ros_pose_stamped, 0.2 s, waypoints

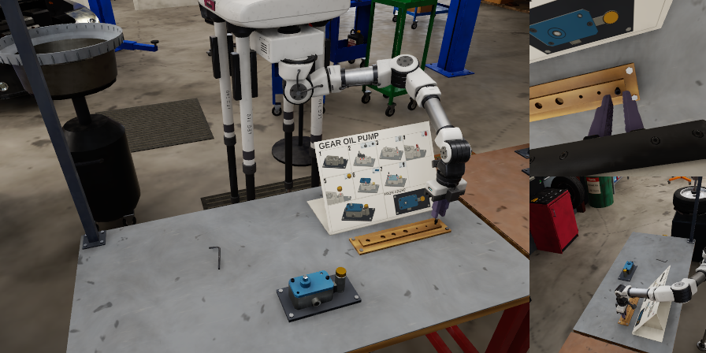R 744 248 63, -1 0 -100, 10 99 0, 16. Base. Camera 1452 -618 872, -78 31 -55, 39 92 -3
pose: {position: {x: 0.7443, y: 0.2476, z: 0.0627}, orientation: {x: -0.052, y: -0.999, z: 0.000, w: 0.005}}
gripper: {position: 0.0160}
base: {forward: 0.0000, left: 0.0000, turn_left: 0.000}

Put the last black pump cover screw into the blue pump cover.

pose: {position: {x: 0.7449, y: 0.2484, z: 0.0477}, orientation: {x: -0.053, y: -0.999, z: 0.000, w: 0.005}}
base: {forward: 0.0000, left: -0.0001, turn_left: 0.000}
